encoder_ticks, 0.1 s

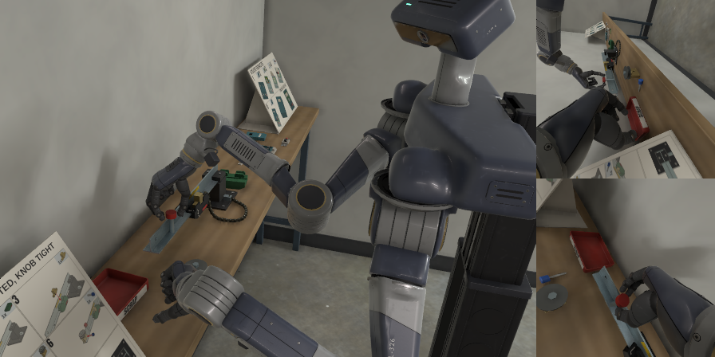R joints -46 69 64 78 -33 -86 -50, 601 -42 135, -1 0 -100, 84 54 -1, 30, tips 15 24 124, 24 69 125, 6 69 125, -10 41 57, -22 41 52. L joints 85 41 -73 110 79 -71 -96, 479 248 114, 71 0 -71, -2 100 -2, 20, tips 15 -22 124, 15 -71 125, 7 -44 74, -10 -40 66, -21 -39 59. Torso joints 596. Base. Camera 157 867 721, 20 -88 -44, -97 -24 5
1520,2830,2779,2931,1673,1071,1477,30,15,24,124,24,69,125,6,69,125,-10,41,57,-22,41,52,3013,2511,1221,3299,2945,1243,955,20,15,-22,124,15,-71,125,7,-44,74,-10,-40,66,-21,-39,59,596,0,0,2048

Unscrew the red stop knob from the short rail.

1430,2812,2767,2965,1501,1187,1814,31,15,24,124,24,70,125,6,69,125,-10,40,62,-21,39,57,3011,2512,1222,3299,2945,1243,957,20,15,-22,124,15,-71,125,7,-44,74,-10,-40,66,-22,-39,59,595,0,0,2048
